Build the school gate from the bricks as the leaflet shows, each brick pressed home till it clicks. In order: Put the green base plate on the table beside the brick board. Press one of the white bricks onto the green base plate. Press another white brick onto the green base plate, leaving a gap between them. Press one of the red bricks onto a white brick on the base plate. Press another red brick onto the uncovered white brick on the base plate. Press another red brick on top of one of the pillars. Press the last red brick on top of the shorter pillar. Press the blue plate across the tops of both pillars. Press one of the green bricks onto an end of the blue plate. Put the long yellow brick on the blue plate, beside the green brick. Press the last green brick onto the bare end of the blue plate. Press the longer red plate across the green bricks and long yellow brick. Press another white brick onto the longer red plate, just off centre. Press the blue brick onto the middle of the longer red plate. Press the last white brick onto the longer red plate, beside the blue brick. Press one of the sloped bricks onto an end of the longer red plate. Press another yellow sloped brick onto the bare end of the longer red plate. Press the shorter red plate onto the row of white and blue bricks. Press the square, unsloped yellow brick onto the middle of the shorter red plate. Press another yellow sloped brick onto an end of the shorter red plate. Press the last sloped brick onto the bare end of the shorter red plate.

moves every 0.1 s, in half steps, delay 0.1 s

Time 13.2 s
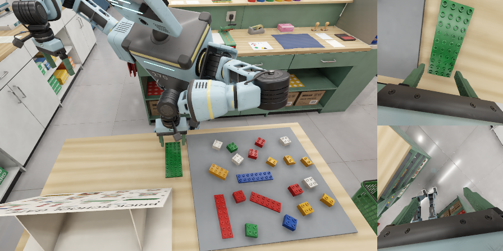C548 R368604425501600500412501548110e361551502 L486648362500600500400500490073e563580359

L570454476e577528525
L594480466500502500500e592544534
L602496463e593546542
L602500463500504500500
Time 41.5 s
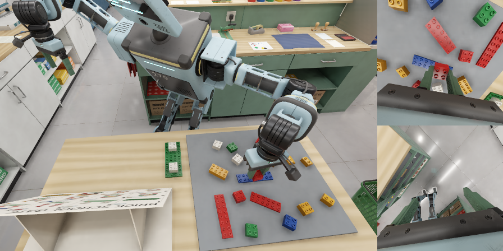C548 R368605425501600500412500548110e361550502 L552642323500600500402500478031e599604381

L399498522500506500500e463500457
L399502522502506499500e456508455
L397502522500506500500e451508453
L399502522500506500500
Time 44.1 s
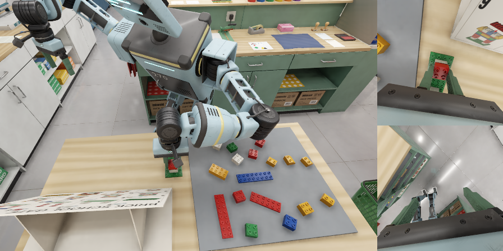C548 R368604425501600500412501548110e361551502 L487649336500600500400500491031e560610355

L500526500
hold
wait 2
L502514499
L502504499
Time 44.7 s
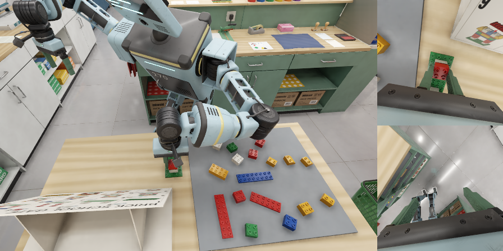C548 R368605425501600500412501548110e361551502 L487649336500600500400500491031e560610355

L502498499
L500494500
L500492500
hold
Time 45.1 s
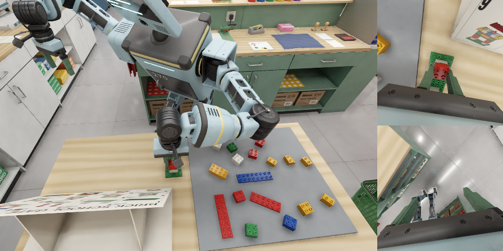C548 R368604425501600500412501548110e361551502 L488648336500600500400500491031e560610355

hold
L500500500
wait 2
L500502500
hold
L500504500
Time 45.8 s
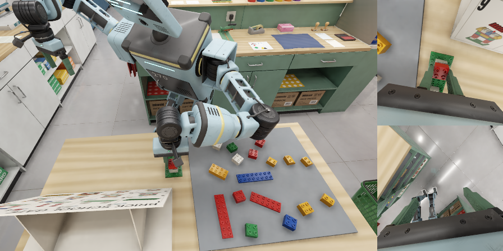C548 R368604425501600500412501548110e361551502 L488648336500600500400500491031e560610355

L500506500
L500508500
L500510500
L500514500
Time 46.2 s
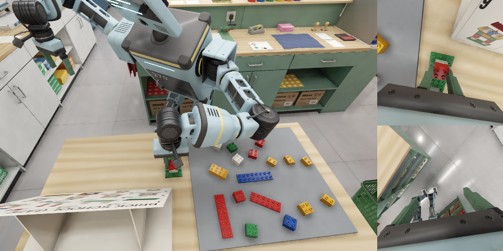C548 R368604425501600500412501548110e361551502 L488649336500600500400500491031e560610355

L500520500
L500524500
hold
hold
L500510500
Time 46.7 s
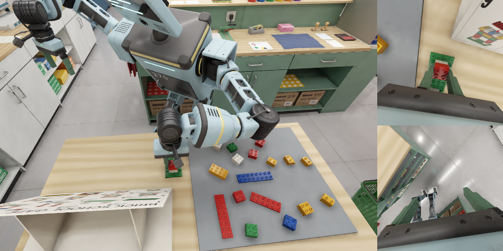C548 R368604425501600500412501548110e361551502 L488650336500600499400499491031e561611355

L500502500502500499510
hold
L501500502
L501498502
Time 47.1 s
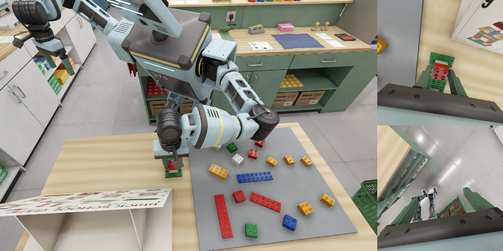C548 R368604424501600500412501548110e361551502 L488651336500600500400500491041e560611355

L500496500
L500484500
L503468501
L520448502499504498500e517472504
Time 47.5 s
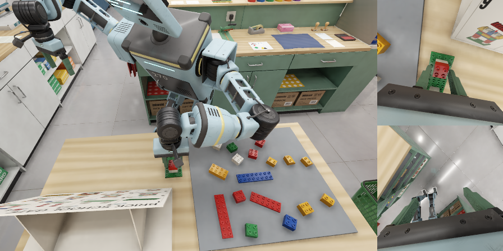C548 R368604424501600500412501548110e361551502 L488647336500600500400500491041e560609355

L543438506499506498500e535456512
L576460512500510500500e567468527
L600492518500514500500e593488542
L609508518500516500500
